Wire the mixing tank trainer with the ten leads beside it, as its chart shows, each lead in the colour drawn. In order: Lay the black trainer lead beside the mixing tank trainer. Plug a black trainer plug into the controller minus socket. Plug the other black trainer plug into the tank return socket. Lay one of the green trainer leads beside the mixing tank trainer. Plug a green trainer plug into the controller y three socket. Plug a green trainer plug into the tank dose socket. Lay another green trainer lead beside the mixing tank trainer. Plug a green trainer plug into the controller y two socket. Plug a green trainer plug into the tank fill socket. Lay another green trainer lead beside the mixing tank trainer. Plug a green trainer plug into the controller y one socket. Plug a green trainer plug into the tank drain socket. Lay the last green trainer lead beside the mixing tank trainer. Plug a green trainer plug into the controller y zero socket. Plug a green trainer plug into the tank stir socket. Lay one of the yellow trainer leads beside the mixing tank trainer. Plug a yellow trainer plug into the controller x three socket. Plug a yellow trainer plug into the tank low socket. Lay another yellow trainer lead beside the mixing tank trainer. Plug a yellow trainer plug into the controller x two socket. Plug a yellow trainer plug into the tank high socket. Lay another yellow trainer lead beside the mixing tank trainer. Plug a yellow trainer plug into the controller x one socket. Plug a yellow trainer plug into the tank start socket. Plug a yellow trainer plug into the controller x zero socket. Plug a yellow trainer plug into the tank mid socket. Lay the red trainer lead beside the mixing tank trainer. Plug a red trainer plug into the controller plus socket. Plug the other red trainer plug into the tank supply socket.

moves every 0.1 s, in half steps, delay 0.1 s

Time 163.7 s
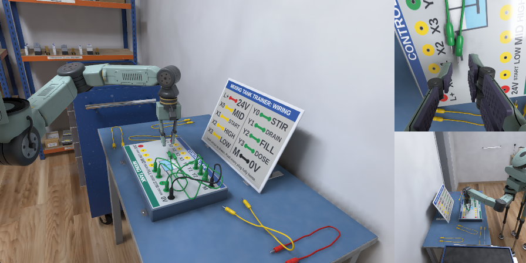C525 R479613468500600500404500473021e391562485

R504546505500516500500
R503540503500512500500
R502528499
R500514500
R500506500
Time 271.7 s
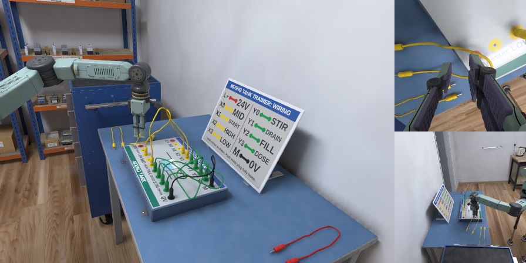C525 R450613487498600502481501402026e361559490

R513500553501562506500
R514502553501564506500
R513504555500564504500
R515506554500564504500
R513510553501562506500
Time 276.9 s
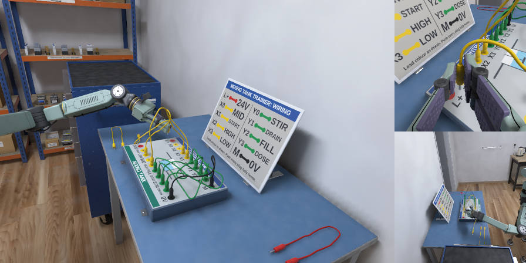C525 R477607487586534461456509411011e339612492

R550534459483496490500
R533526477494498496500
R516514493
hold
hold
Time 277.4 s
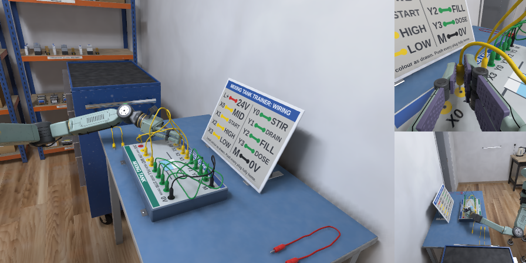C525 R487614479590520461460500408011e346624488

hold
R500502500
hold
hold
hold
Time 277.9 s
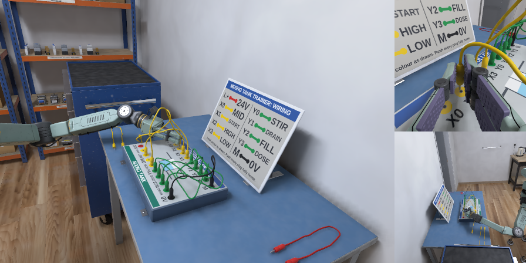C525 R488614479590520461461500408011e346624488

R500504500499500498500
R499506498498500496500
R499508498498500496500
R499508498
R500510500
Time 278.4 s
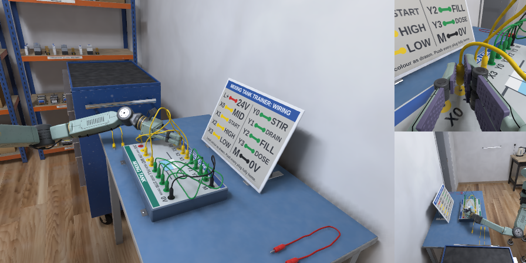C525 R487615478590518461460500408011e345626486

R500514500
hold
hold
hold
hold
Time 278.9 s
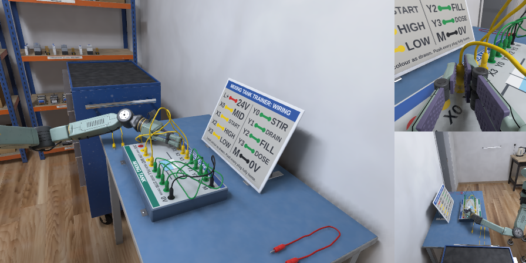C525 R487617478590517461460500408011e345628486

R500516500502500504500
R502526499502500505500
R503532501502500505500
R503532501502500505500
hold
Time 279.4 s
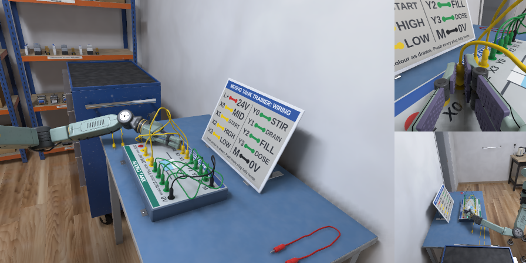C525 R488620478590518461461500408011e346628485

R500522500
hold
hold
hold
hold
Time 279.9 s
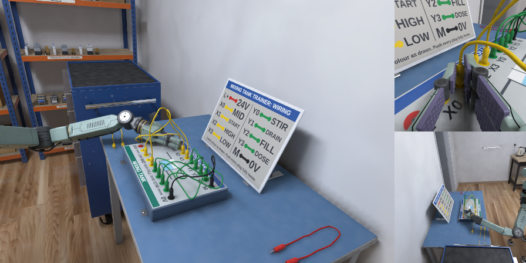C525 R488620478590519461461500408011e345628485

R501512502499500503500
R499502503497500499500
R499500503
R498500501498500496514
hold
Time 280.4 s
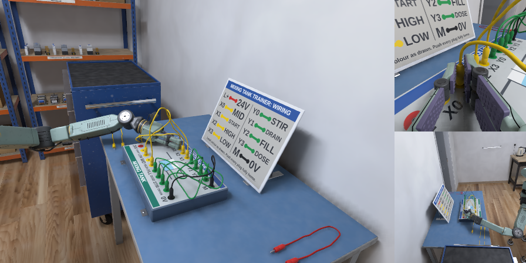C525 R488620478590519461460499408011e345628485

hold
hold
R496502502
R485500506
R470494516500500500500
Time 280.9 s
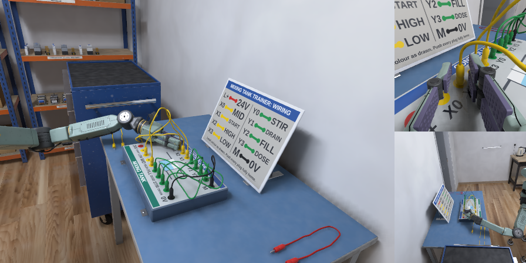C525 R487619478590518461460500408025e345629485

R450478526507500506500
R435460537518502512500
R441458539533506525500
R452466541546508535500
R458478543551512541500
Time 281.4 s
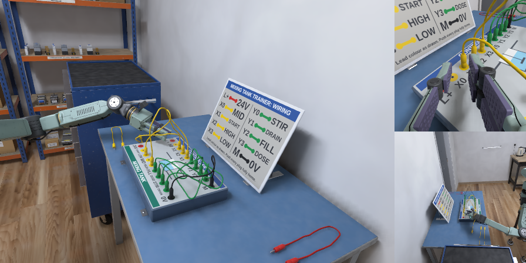C525 R473612486586536464458510410025e335618490

R458492545549514542500
R457500545549518542500
R457504545548520544500
R459508542544522546500
R460510544542526547500
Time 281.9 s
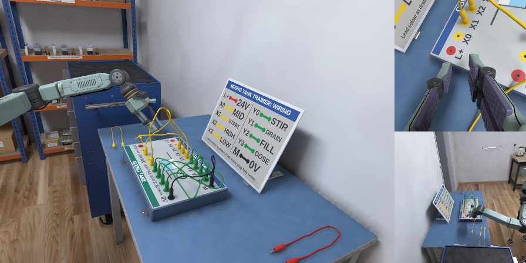C525 R462611498559578478438527426025e337587496

R459514542541528548500
R459514542537528549500
R461516541533528551500
R462520543531528552500
R458528545525526546500
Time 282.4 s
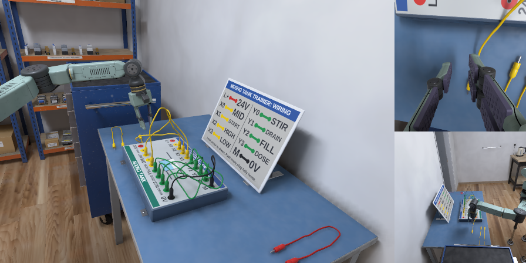C525 R451615509515599498413513453025e351567494

R458536545519522538500
R468540532510512524500
R483536516
R493522505
hold
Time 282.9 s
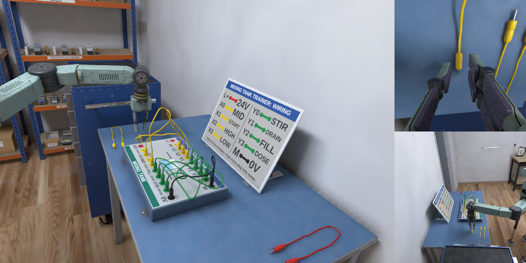C525 R443623517493599509406496465025e359565492

hold
hold
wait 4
R501510502
R501524502502502499500
R501540502
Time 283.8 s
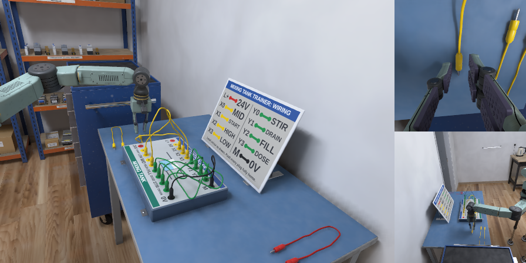C525 R443625517493599509406496465025e359566492

R500548500
R500542500
R500528500
R500514500
R500504500500500500475
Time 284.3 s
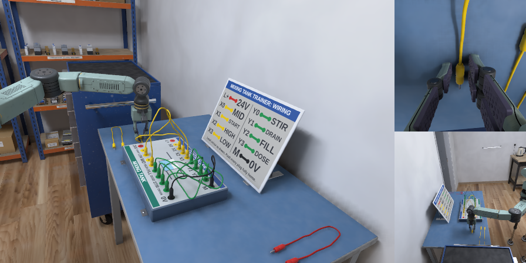C525 R443634517493599510406497466025e358570493

hold
hold
hold
hold
hold
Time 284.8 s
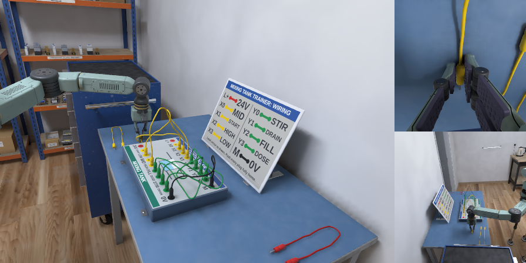C525 R443634517493599509406496466012e358571493

hold
hold
hold
hold
R502500499
R502488499
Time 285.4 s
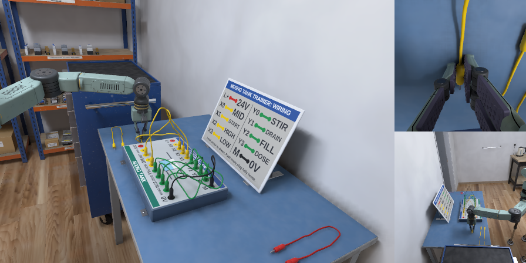C525 R443634517493599509406497466011e358571493

R500470500501500497500
R497444499498492486500
R497430493495482474500
R495434483489474461500
R495446469486470454500
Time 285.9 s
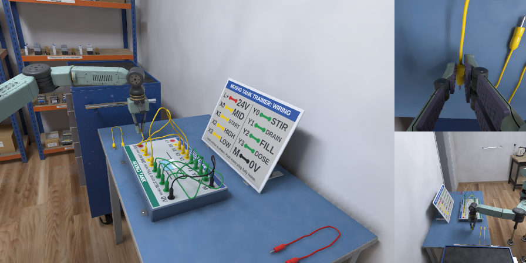C525 R443624516502600508409505460011e352567494

R496460460482468449500
R497466453477468449500
R497470449473466449500
R499474448472470451500
R500478445469472450500
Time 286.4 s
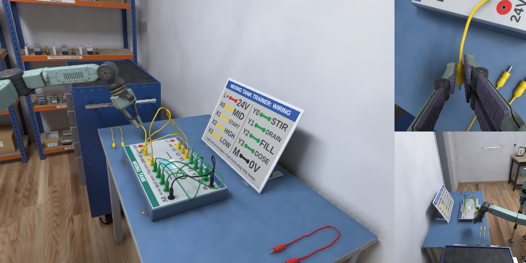C525 R442612504548588500437534430011e326573495

R499478444465474450500
R499482444461476452500
R499486444459480452500
R500490441458482453500
R502494440458486455500
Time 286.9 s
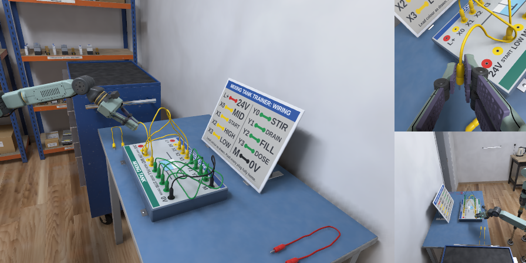C525 R442607490582557491470529409011e306594489

R504500439457488456500
R508506440457492458500e487634440
R526518440465496465500
R543532444474498476500
R542534462
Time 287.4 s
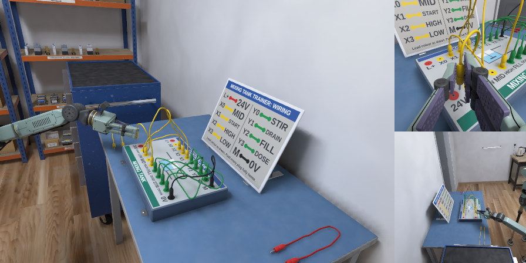C525 R445608475597521486484505401011e300626476

R530528483497500497500
R514514496
hold
hold
R500500500
hold
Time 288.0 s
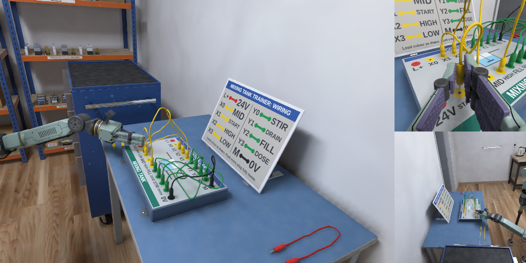C525 R451614470598516485485500401011e306633474

R500504500
R498506501497500499500
R499508503
R501510502
R500512500
R500514500
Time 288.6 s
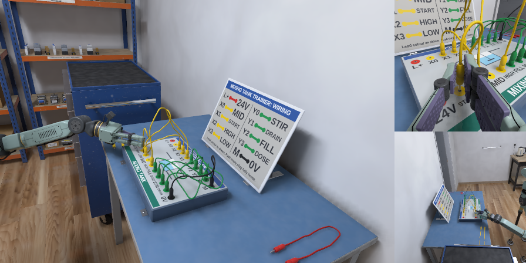C525 R451615471598515485485499401011e305634474

hold
R500506500
hold
hold
R502514499500500504500
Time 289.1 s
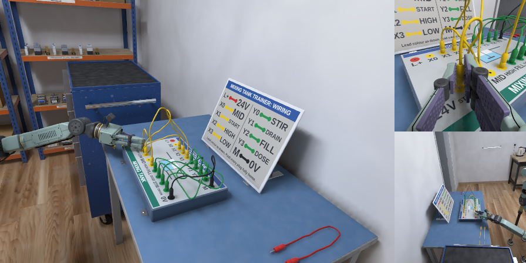C525 R451617471598514485485499401011e305635473

R502526499501500506500
R502530499501500508500
R502530499
R503528501
hold
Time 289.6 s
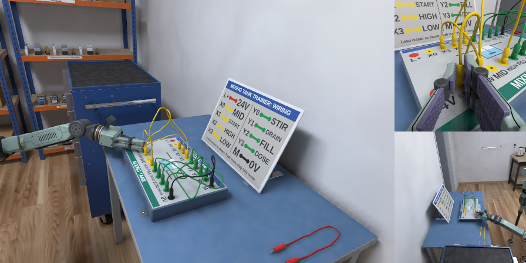C525 R451620471598516485485500401011e305635472

hold
R500510500500500504500
R500500500498500501500
R500498500
R500498500500502500514
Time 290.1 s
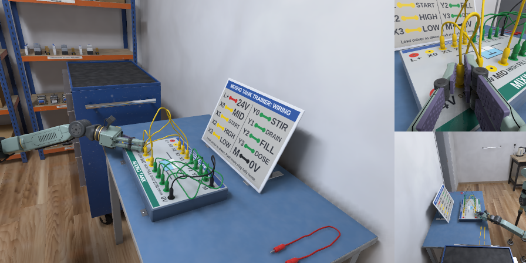C525 R451620471598515485485499401011e305636472

hold
hold
hold
R496500502
R484498503
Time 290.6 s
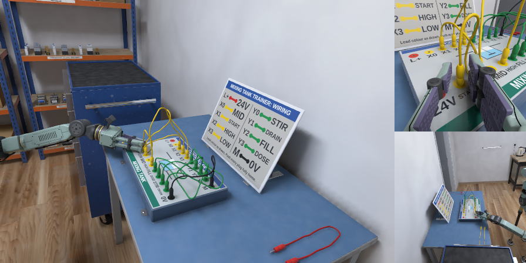C525 R451620471598515484484499401025e305635472

R470494507498500501500
R453482512491498508500
R444470516479498518500
R455466517467496530500
R477470517458492538500
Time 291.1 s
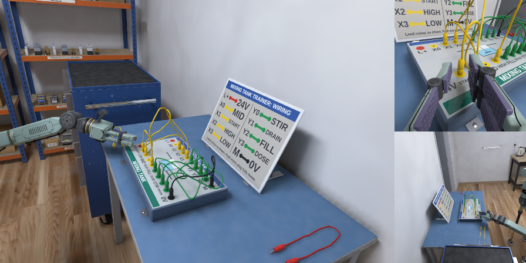C525 R440615473596522484487487402025e297630471

R487478521451488543500
R487486525451486543500
R486492528456484543500
R486496528457480545500
R486500528458476545500
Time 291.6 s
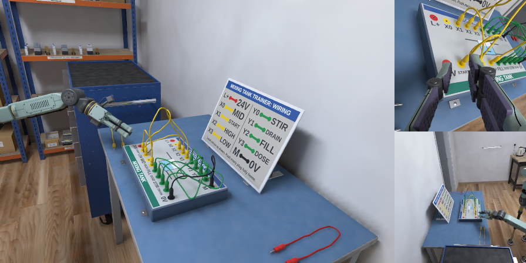C525 R437611479586547480508449414025e297608482

R487502530460472544500
R487504530463470545500
R486506528465470546500
R486506528468466547500
R488506527470464546500
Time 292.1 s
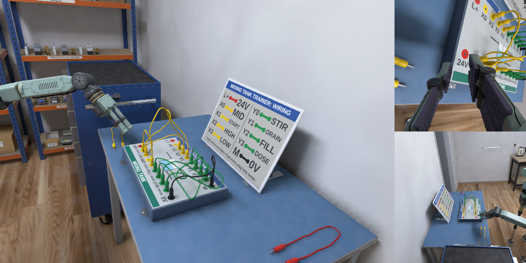C525 R432612487565573478555435448025e303586489

R488508527474462544500
R488510527476460545500
R488510527479456546500
R489510525483456545500
R489510525485456546500
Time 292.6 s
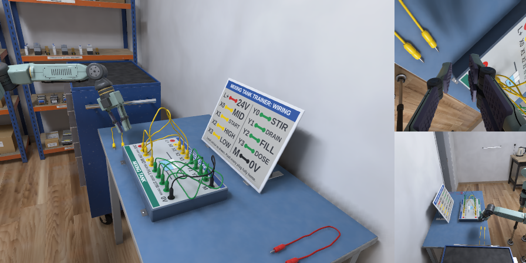C525 R429614494540589478590457490025e315567491

R490512526489456544500
R487520530494458540500
R483528531496464535500
R486534524498478521500
R492532512
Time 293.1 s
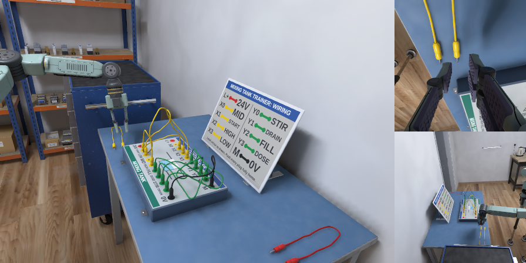C525 R425619501514597479596492527025e329556491

R495520504
R499508503
hold
hold
R500510500501498502500
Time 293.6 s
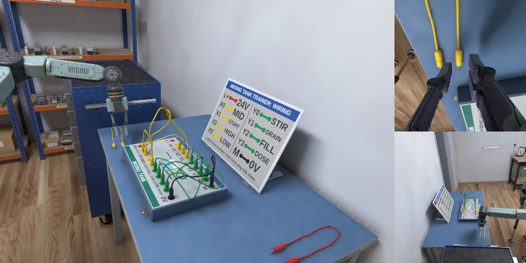C525 R425623502513597479596493528025e329557491

R499524498503496501500
R501540497505494502500
R502548499505492502500
R501542497
R500532500
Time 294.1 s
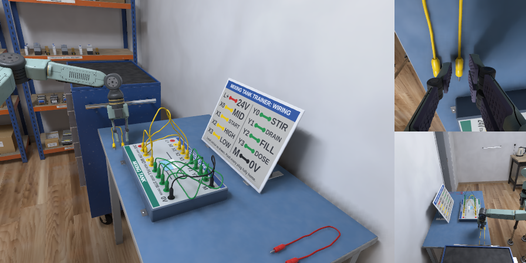C525 R425631502513598483594494533025e330558492

R500516500502500499500
R500504500502500499475
hold
hold
hold
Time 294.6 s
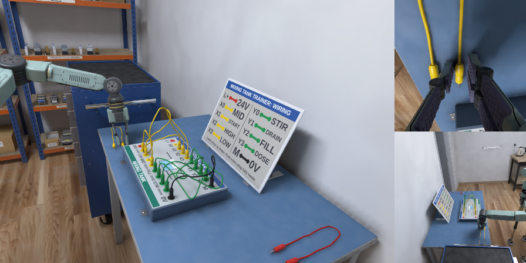C525 R425634502513598484594492533017e330560492

hold
hold
hold
hold
hold
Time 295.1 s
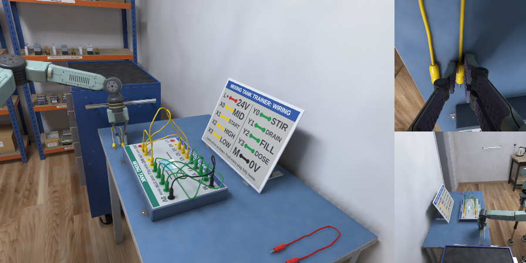C525 R425634502513598484594493533011e330560492

hold
R500498500
R500486500
R500466500500502500500
R502442499502514490500
R507428497503528477500
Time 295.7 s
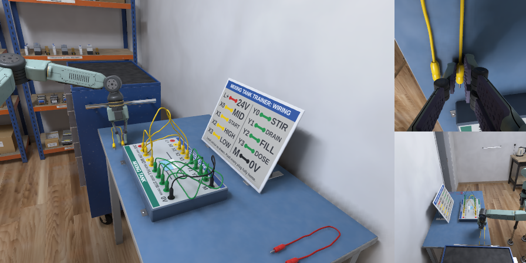C525 R425631502513598484594493532011e330558492

R515436495505540467500
R525450493507546462500
R535462489512550458500
R538468488516548456500
R540472487517546455500
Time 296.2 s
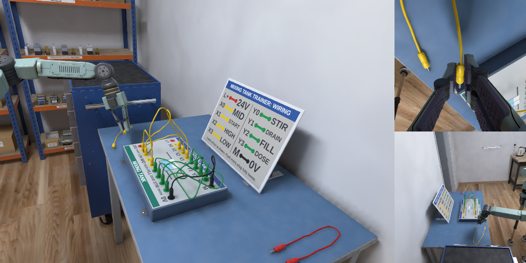C525 R430616500534592482593464497011e321562491

R542476486520544456500
R545478487525542456500
R547480484528542455500
R547482484533540455500
R547486484535538454500
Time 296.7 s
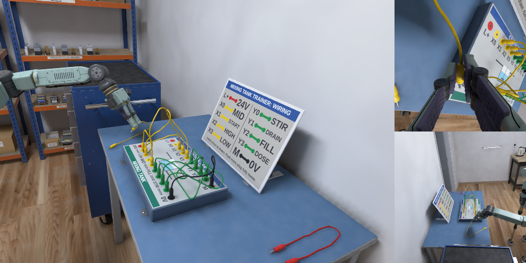C525 R441609497561577481563439452011e316576493

R548490485535534456500
R550492485539532454500
R552494484542530455500
R553496481543528455500
R552500484544522457500
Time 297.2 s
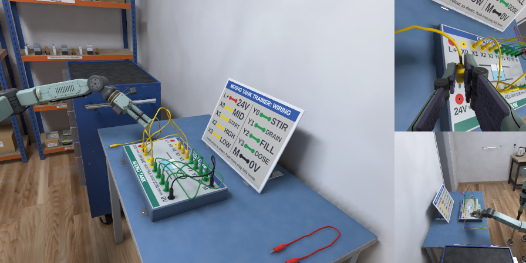C525 R455606493581555482518446418011e317594493

R550502485544520457500
R551506482547516458500
R556510482547514458500
R566520482539510465500
R575530482529506476500
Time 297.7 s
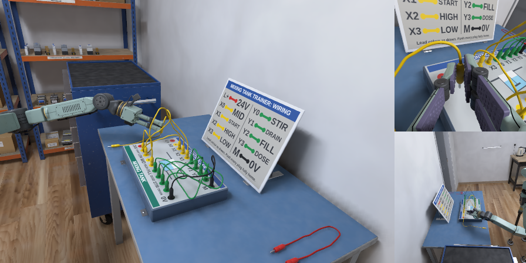C525 R469607489594528484488485402011e324613491

R563532483516502486500
R540526491
R516514497
R504506500
hold
